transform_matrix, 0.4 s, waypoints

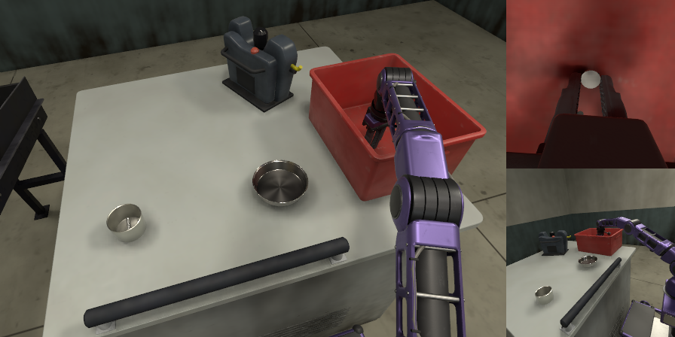R 663 -294 28, 12 -6 -99, 12 -99 7, 21. Camera 90 205 713, 65 -16 -75, -28 -96 -4
matrix: 0.986 0.120 0.117 0.663 0.128 -0.990 -0.057 -0.294 0.109 0.071 -0.992 0.028; gripper: 0.021

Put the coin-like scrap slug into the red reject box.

matrix: 0.986 0.120 0.116 0.663 0.127 -0.990 -0.057 -0.294 0.108 0.071 -0.992 0.029; gripper: 0.061
